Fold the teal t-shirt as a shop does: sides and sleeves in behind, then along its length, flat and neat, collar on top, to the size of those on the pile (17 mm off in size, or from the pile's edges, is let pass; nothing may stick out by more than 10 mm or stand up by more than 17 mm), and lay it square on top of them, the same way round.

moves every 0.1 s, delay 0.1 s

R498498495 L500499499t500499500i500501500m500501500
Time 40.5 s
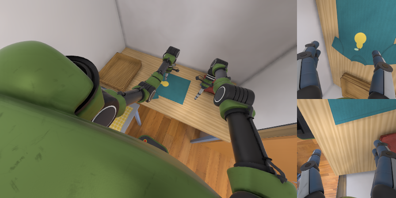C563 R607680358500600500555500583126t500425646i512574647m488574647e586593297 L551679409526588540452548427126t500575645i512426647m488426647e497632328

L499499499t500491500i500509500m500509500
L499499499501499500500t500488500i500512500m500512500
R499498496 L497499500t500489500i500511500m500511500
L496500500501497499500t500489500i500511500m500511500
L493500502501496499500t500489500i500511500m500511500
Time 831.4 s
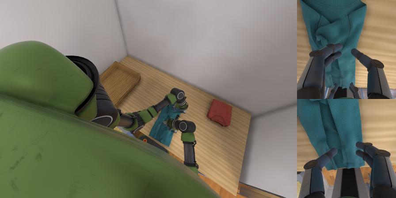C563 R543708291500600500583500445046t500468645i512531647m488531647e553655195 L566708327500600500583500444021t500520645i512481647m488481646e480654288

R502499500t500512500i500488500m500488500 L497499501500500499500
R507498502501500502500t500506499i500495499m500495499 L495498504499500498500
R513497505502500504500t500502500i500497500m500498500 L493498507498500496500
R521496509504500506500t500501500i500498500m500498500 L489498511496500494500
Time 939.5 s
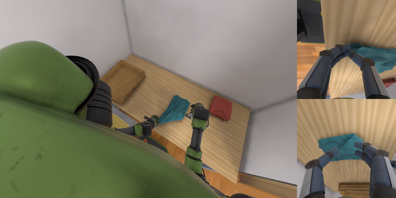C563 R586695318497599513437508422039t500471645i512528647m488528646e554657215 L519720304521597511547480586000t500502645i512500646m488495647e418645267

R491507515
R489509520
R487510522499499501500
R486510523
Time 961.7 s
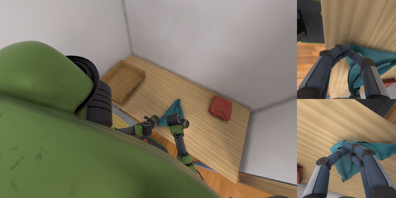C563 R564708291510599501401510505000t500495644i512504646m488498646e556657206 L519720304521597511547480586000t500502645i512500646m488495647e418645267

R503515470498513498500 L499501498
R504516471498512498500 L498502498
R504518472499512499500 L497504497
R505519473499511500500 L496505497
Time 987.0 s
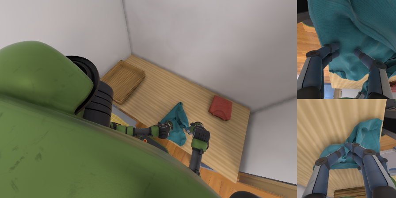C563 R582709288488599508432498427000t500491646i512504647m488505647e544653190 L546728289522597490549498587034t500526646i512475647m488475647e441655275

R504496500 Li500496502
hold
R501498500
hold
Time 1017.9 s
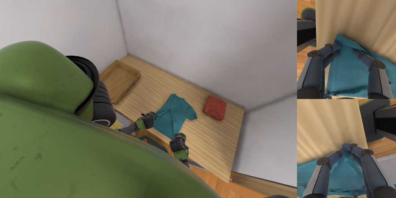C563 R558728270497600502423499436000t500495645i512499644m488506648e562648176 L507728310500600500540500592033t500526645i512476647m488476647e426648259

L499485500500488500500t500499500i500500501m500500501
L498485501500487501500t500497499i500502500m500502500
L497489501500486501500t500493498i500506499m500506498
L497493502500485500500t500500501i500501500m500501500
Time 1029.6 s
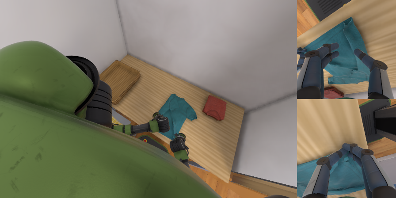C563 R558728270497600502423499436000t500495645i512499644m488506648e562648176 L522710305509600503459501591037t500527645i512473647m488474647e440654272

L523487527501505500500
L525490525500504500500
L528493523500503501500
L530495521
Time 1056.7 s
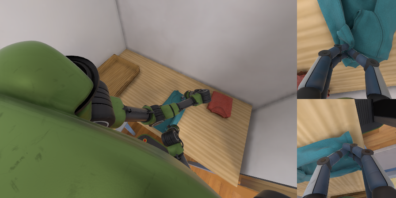C563 R537703282489599508424497435000t500496645i512499644m488506648e567652187 L579699341500600500441500581000t500511645i512497646m488498647e510642295

R491508504 L484515509
R494507503 L490511506
R496504502 L493507503
hold
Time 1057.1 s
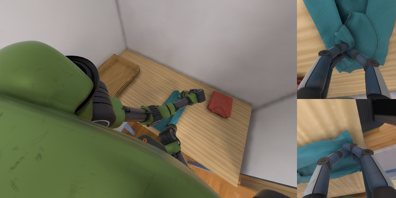C563 R535706283489599508424497435000t500496645i512499644m488506648e566653190 L574704345500600500441500581000t500511645i512497646m488498647e506644295

hold
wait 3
R498500500 L499500500
R497500500 L498501501
R495501501
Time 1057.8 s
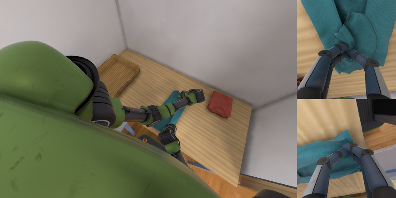C563 R534706284489599508424497435000t500496645i512499644m488506648e566653191 L573705345500600500441500581000t500511645i512497646m488498647e505644295

R494501501500501500500 L497502502
R494502502 L497502502501499500500
R494502501 L496502502
R495501501 L497502501
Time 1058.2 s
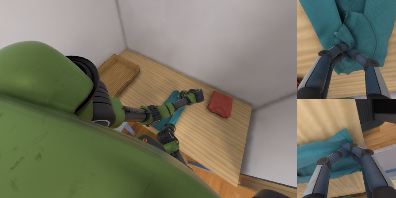C563 R533706284489599508423497436000t500496645i512499644m488506648e566654192 L573705346500600500441500581000t500511645i512497646m488498647e505644295

R496501501 L497501501
hold
R498500500
hold
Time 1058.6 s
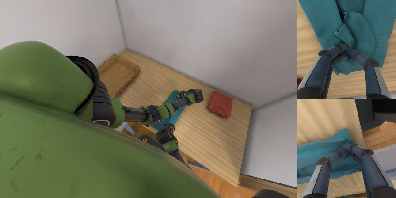C563 R532707285489599508423497436000t500496645i512499644m488506648e566654193 L572706346500600501441499580000t500511645i512497646m488498647e505644295

hold
R499499500500499501500t500519489i500490494m500480490 L498500501500501499500t500480489i500514492m500515491
Rt500504496i500503499m500494495 L498500502t500494495i500500497m500499496
R499499499t500487500i500513501m500511499 L497500503t500510500i500483500m500484499
R499499499t500482501i500517502m500511499 L497499503t500517501i500482500m500478500
Rt500480502i500515502m500517499 L496499503t500519502i500478501m500476501
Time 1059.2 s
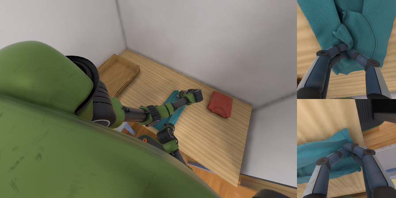C563 R532706285488599508424496435000t500494644i512503644m488508647e566654193 L572706347500600500441500581001t500511643i512493645m488494645e504645295

Rt500489501i500513502m500511500 Lt500510501i500487501m500486501
R499499500t500496500i500508501m500506500 L497499502t500503500i500494500m500495500
Rt500501500 L497499503i500499500
R499498500t500501500 L496499503
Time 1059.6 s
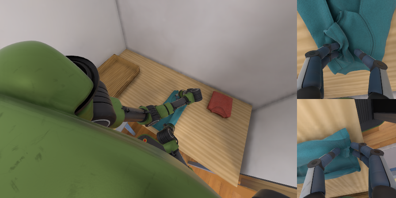C563 R532706285488599508424496435028t500476645i512520647m488522646e566654193 L571706348501600500441500581037t500528645i512474647m488473646e503645296

L496499503
L497499502
L497499502
R500499499 L497499502
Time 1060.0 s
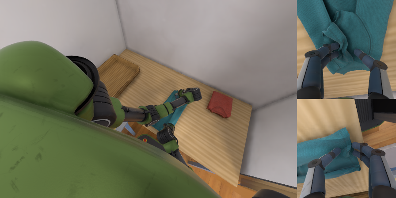C563 R532706285488599508424496435028t500477645i512522647m488522646e566654193 L570706349501600500441500581037t500528645i512474646m488474646e503645296

hold
R499497499 L498497501
R499495499 L499494501
R500490499 L498488501
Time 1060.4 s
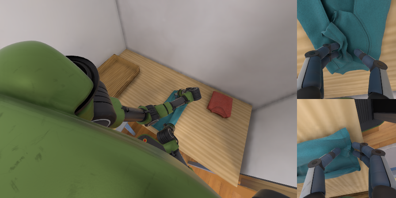C563 R532706285488599508424496435028t500477645i512522647m488522646e566654193 L570705350500600500441500581037t500528645i512474646m488474646e503645296

R501484499 L497483502
R503480498 L496480502500501500500
R505480496 L495479502499502500500
R508480495 L495480502499504500500
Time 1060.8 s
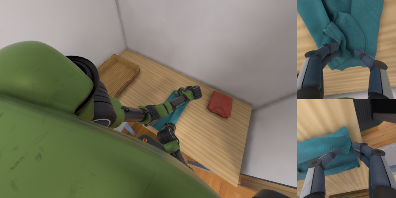C563 R532701284488599508424496435028t500477645i512522647m488522646e566654193 L569701350501600500441500581037t500528645i512474646m488474646e502646296

R510481494 L495481502500505500500
R511481493 L495482501500506500500
R512482493 L495482501500506500500
R512482493 L495483501500506500500
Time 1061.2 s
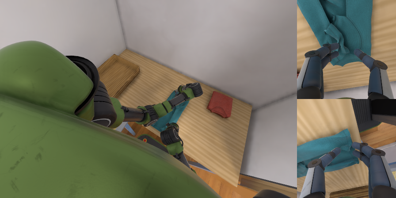C563 R536694282488599508424496435028t500477645i512522647m488522646e566653190 L567694351501600500446500584037t500528645i512474646m488474646e501646296

R511483493 L495484501500506500500
R508486495 L496487500500505500500
R505491497 L498491500
hold
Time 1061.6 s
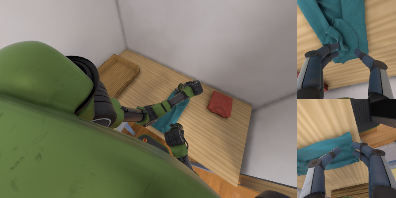C563 R540688280488599508424496435028t500477645i512522647m488522646e566652187 L566689352501600500452501588037t500528645i512474646m488474646e499647296

R500498499
hold
hold
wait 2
R500500499 L500501498500499500500
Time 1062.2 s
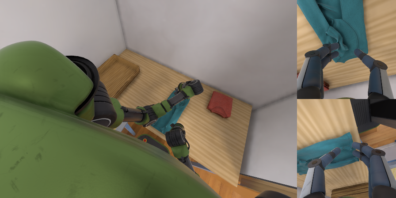C563 R540687280488599508424496435028t500477645i512522647m488522646e565652187 L566688352501600500453501588037t500528645i512474646m488474646e499647296

L502503495500497500500
R501500498 L504506491501494500500
R502500498 L506508488501492500500
R502500497500500499500 L507510486500491500500
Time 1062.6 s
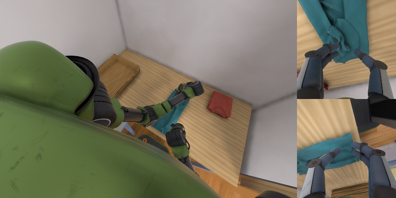C563 R541687280488599508424496435028t500477645i512522647m488522646e565652186 L567689350501600500449500586037t500528645i512474646m488474646e500647295

R503500497 L507511486500491500500
R502499497 L508511486500491500500
R503499497 L507512487500491500500
R502500497 L507513488500491500500
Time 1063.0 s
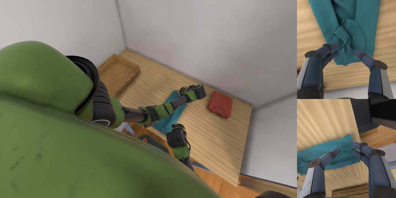C563 R542687279489599508424497435028t500477645i512522647m488522646e566652185 L570693345500600501440500580037t500528645i512474646m488474646e502646295

R502500497 L507514490500492500500
R502500498 L506516492500493500500
R502499498 L505517495500495500500
R502499498 L503518496500496500500
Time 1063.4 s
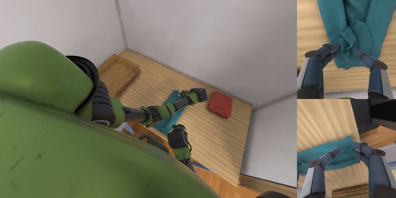C563 R543687278489599508424497435028t500477645i512522647m488522646e566651184 L572699342500600501432500574037t500528645i512474646m488474646e505645294

R502499498 L502516498
R501500498 L500515498
L499510499
L499506499
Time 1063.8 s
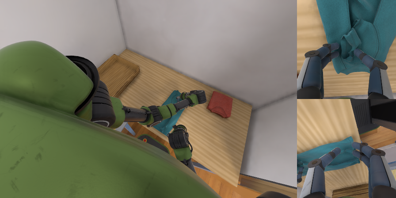C563 R544687278489599508424497435028t500477645i512522647m488522646e565651183 L573704341500600500431499572037t500528645i512474646m488474646e506644295

R499500499 L499503500
L499501500
hold
hold
hold
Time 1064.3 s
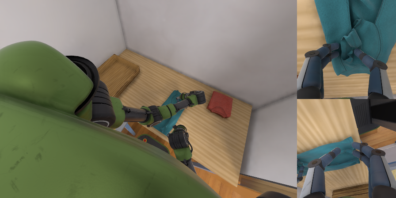C563 R544688277489599508424497435028t500477645i512522647m488522646e566651183 L573706341500600500431500572037t500528645i512474646m488474646e506644295

L498499500t500496500i500504500m500503500
L497499501499500500500i500505500m500504500
L496499502t500495500m500504500
L496499503t500495500i500505500m500504500
L496499503i500505500m500504500
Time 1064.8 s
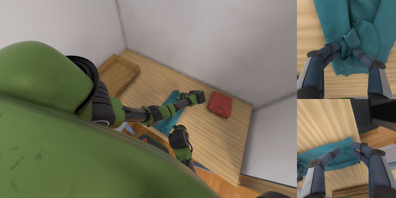C563 R544688277489599508424497435028t500477645i512522647m488522646e566651183 L573705342500600500431500572028t500523645i512478646m488477646e506644295

L496499503t500496500i500505500m500504500
L496499503t500496500i500505500m500504500
L496499502t500496500i500505500m500504500
L496499502t500496500i500505500m500504500
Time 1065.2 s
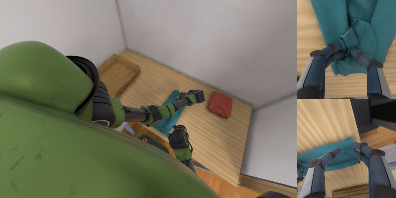C563 R544688277489599508424497435028t500477645i512522647m488522646e566651183 L572705343500600500431500572018t500518645i512484647m488482646e506644295

L496499502t500496500i500505500m500504500
L496499503t500496500i500505500m500504500
L497499503t500496500i500505500m500504500
L497499502t500496500i500505500m500504500
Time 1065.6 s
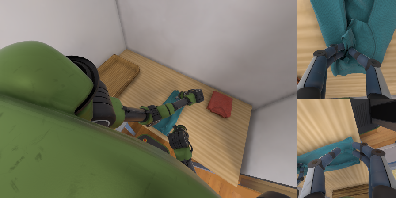C563 R544688277489599508424497435028t500477645i512522647m488522646e566651183 L571705344500600500431500572009t500513645i512489647m488486646e505644295

L497499502t500495500i500505500m500504500
Lt500495500i500506500m500504500
Lt500495500i500506499m500504500
L499499500t500495500i500507499m500505500
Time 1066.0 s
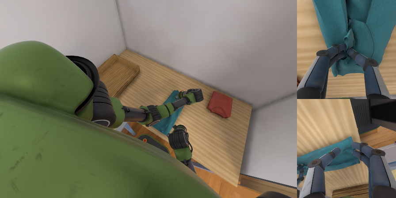C563 R544688277489599508424497435028t500477645i512522647m488522646e566651183 L570705345500600500431500572000t500509646i512493648m488490647e504645296

Lt500494500m500505500
L498498500t500498499m500506500
L497497501i500504498m500507499
L494496502m500508499
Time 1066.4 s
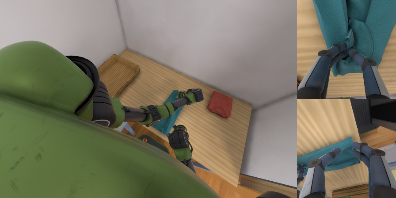C563 R544688277489599508424497435028t500477645i512522647m488522646e566651183 L570705345500600500431500572000t500509647i512494649m488492648e504645296

L491495503t500487494i500510495m500508496
L489495503t500478489i500516492m500513492
L488496504t500472484i500521489m500518489
L487498504t500473485
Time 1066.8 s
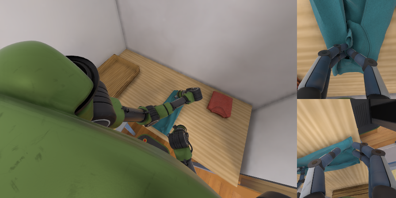C563 R544688277489599508424497435028t500477645i512522647m488522646e566651183 L567703346500600500431500572000t500508646i512495647m488495647e502646295

L487500504
L487501504i500521489
L488501504
L490501503
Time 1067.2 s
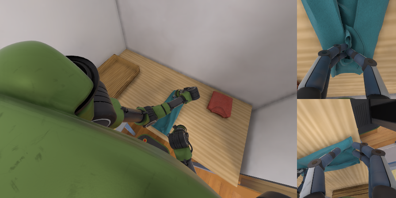C563 R544688277489599508424497435028t500477645i512522647m488522646e566651183 L563704348500600500431500572000t500507646i512495647m488495647e499647295

hold
L496500500
hold
hold
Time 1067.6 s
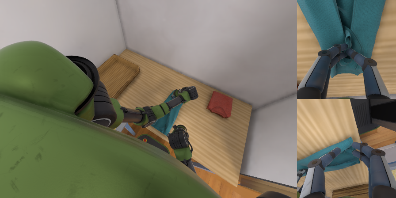C563 R544688277489599508424497435028t500477645i512522647m488522646e566651183 L561704348500600500431500572000t500507646i512495647m488495647e498648295

hold
L500498499
L502495498
L505490497500502499500
L508486496501503499500
L510485494501503500500
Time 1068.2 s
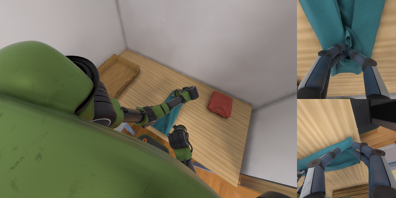C563 R544688277489599508424497435028t500477645i512522647m488522646e566651183 L562702348500600500431500573000t500507646i512495647m488495647e498648295

L512486493501503500500
L514488492500504500500
L516490491500504500500
L516491490500504500500
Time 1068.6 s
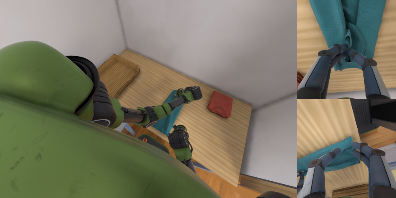C563 R544688277489599508424497435028t500477645i512522647m488522646e566651183 L566698346500600501434500575000t500507646i512495647m488495647e500647294

L515493490500504500500
L512494492
L508496495500502499500
L503497497
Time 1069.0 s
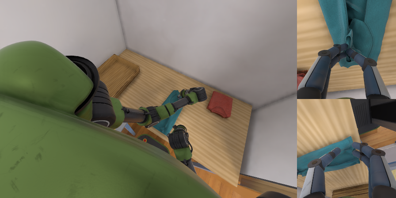C563 R544688277489599508424497435028t500477645i512522647m488522646e566651183 L572695343500600501438500578000t500507646i512495647m488495647e504645294

hold
L499499499
hold
hold
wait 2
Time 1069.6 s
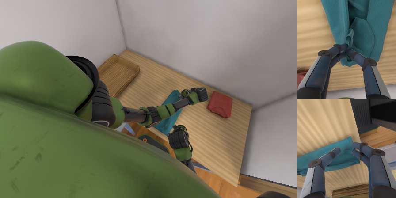C563 R544688277489599508424497435028t500477645i512522647m488522646e566651183 L573695342501600500438500579000t500507646i512495647m488495647e504645294

hold
L502500498500501500500
L505501496
L513502492499502501500
L519503488499503501500
L523504486
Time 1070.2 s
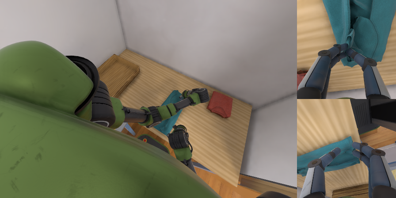C563 R544688277489599508424497435028t500477645i512522647m488522646e566651183 L576696340500600500439500579000t500507646i512495647m488495647e506644294

L524507485500502500500
L524509485
L523511485
L522513486
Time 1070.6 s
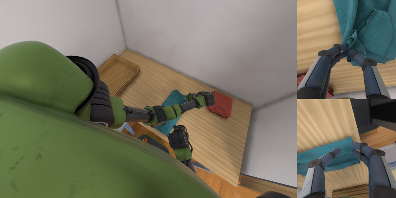C563 R544688277489599508424497435028t500477645i512522647m488522646e566651183 L584698335499600500441500581000t500507646i512495647m488495647e512640293

L520514487
L515512490
L509508494
hold
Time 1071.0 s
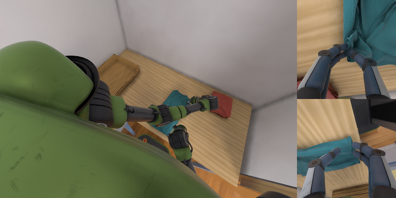C563 R544688277489599508424497435028t500477645i512522647m488522646e565651183 L591703331499600500441500581000t500507646i512495647m488495647e519636293

R499499500 L498500500499501498500
L493495503497501496500
L488492506494501494500
L485490509492501492500
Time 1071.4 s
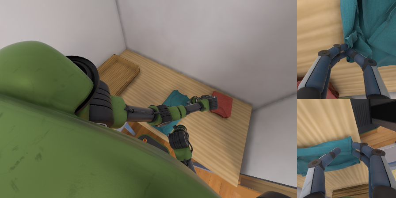C563 R544687278489599508424497435028t500477645i512522647m488522646e565651183 L591703331502600498442503581000t500507646i512495647m488495647e518636293

L482490510491502491500
L481491511490502490500
L480493511490501489500
L481496511489501489500
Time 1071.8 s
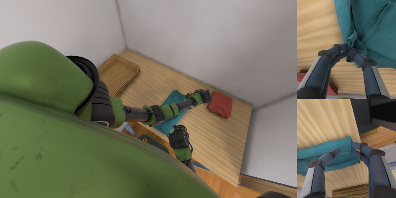C563 R544687278489599508424497435028t500477645i512522647m488522646e565651183 L585700335513598486445518581000t500507646i512495647m488495647e509642295

L481499511489501489500
L482502511488502489500
L482505510489502489500
L482507510489501489500
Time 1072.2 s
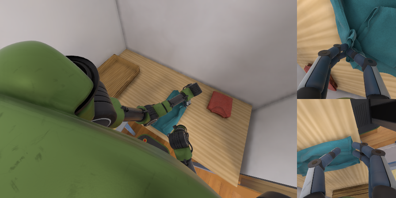C563 R544687278489599508424497435028t500477645i512522647m488522646e566651183 L580700338525593473449536578000t500507646i512495647m488495647e500646297

L482509509489501490500
L484510509489501491500
L486511508490501492500
L490508506493500495500
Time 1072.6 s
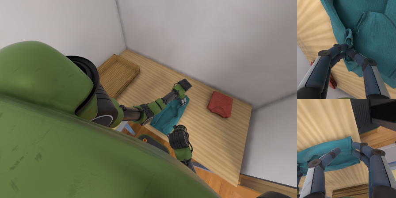C563 R544687278489599508424497435028t500477645i512522647m488522646e566651183 L574703341535585460456552573000t500507646i512495647m488495647e494649299

L493505503496500497500
hold
hold
hold
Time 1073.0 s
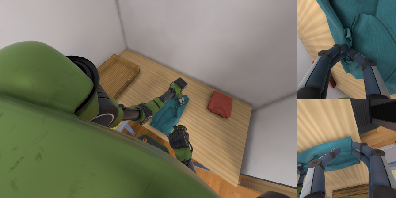C563 R544687277489599508424497435028t500477645i512522647m488522646e566651183 L572705342538581456458558570000t500507646i512495647m488495647e492649300

L498500501
L496500502
L495500504
L494500505
L493500506
